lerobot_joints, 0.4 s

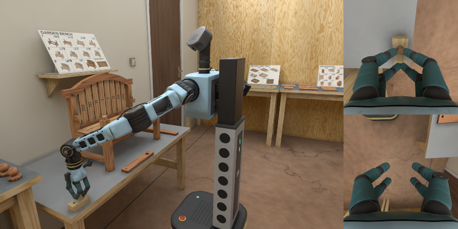R joints -61 50 85 134 89 -115 5, 215 -470 298, 0 0 -100, 100 -1 0, 44, tips 19 -30 131, 19 30 131, -19 30 131, -19 -30 131. L joints 32 75 -52 54 90 -68 -23, 374 643 60, 0 0 -100, -100 -4 0, 10, tips 19 12 130, 19 -14 130, -19 -5 130, -19 5 130. Torso joints 597. Base. Camera -411 1147 648, 49 -83 -27, -86 -50 -3
{"right_j1.pos": -60.9, "right_j2.pos": 50.3, "right_j3.pos": 84.9, "right_j4.pos": 133.9, "right_j5.pos": 88.8, "right_j6.pos": -115.2, "right_j7.pos": 5.1, "right_grip.pos": 39, "right_thumb_x.pos": 18.9, "right_thumb_y.pos": -29.7, "right_thumb_z.pos": 130.6, "right_index_x.pos": 18.6, "right_index_y.pos": 30.5, "right_index_z.pos": 131.0, "right_middle_x.pos": -18.6, "right_middle_y.pos": 29.9, "right_middle_z.pos": 131.0, "right_ring_x.pos": -18.6, "right_ring_y.pos": -30.0, "right_ring_z.pos": 130.9, "left_j1.pos": 32.0, "left_j2.pos": 75.1, "left_j3.pos": -51.6, "left_j4.pos": 54.2, "left_j5.pos": 90.2, "left_j6.pos": -67.6, "left_j7.pos": -23.4, "left_grip.pos": 9, "left_thumb_x.pos": 18.8, "left_thumb_y.pos": 11.7, "left_thumb_z.pos": 130.1, "left_index_x.pos": 18.6, "left_index_y.pos": -14.2, "left_index_z.pos": 130.3, "left_middle_x.pos": -18.6, "left_middle_y.pos": -5.4, "left_middle_z.pos": 130.0, "left_ring_x.pos": -18.6, "left_ring_y.pos": 5.3, "left_ring_z.pos": 130.5, "t1.pos": 597.2, "forward.pos": 0.0, "left.pos": 0.0, "turn_left.pos": 0.0}

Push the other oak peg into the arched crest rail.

{"right_j1.pos": -60.9, "right_j2.pos": 50.3, "right_j3.pos": 84.9, "right_j4.pos": 133.9, "right_j5.pos": 88.8, "right_j6.pos": -115.2, "right_j7.pos": 5.0, "right_grip.pos": 39, "right_thumb_x.pos": 18.9, "right_thumb_y.pos": -29.8, "right_thumb_z.pos": 130.6, "right_index_x.pos": 18.6, "right_index_y.pos": 30.5, "right_index_z.pos": 131.0, "right_middle_x.pos": -18.6, "right_middle_y.pos": 29.8, "right_middle_z.pos": 131.0, "right_ring_x.pos": -18.6, "right_ring_y.pos": -29.4, "right_ring_z.pos": 130.9, "left_j1.pos": 33.9, "left_j2.pos": 83.7, "left_j3.pos": -49.6, "left_j4.pos": 68.3, "left_j5.pos": 87.9, "left_j6.pos": -73.0, "left_j7.pos": -17.9, "left_grip.pos": 0, "left_thumb_x.pos": 18.9, "left_thumb_y.pos": 0.3, "left_thumb_z.pos": 125.1, "left_index_x.pos": 18.6, "left_index_y.pos": 4.1, "left_index_z.pos": 122.6, "left_middle_x.pos": -18.6, "left_middle_y.pos": 11.1, "left_middle_z.pos": 120.5, "left_ring_x.pos": -18.6, "left_ring_y.pos": -12.4, "left_ring_z.pos": 120.5, "t1.pos": 597.2, "forward.pos": 0.1, "left.pos": -0.1, "turn_left.pos": 0.0}
